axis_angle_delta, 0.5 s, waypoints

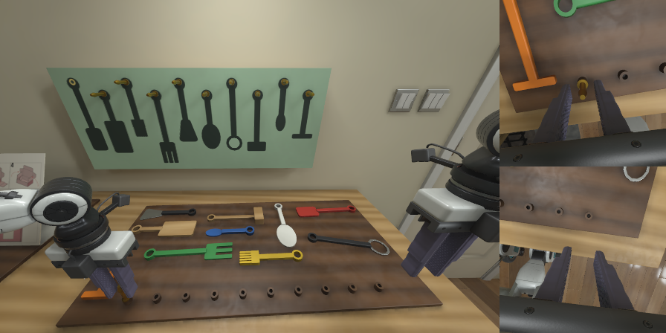R 352 -330 179, 0 0 -100, 2 -100 0, 34. L 379 293 62, 0 0 -100, 0 -100 0, 34. Base. Head -1 27. Camera 162 -1 491, 89 -1 -45, -1 -100 0

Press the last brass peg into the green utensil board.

right position: 0.0 0.0 0.0
left position: 0.0 0.0 -2.1; rotation: -0.40 -0.91 -0.13 0.1; gripper: 0.0
base: 0.0 0.0 0.0
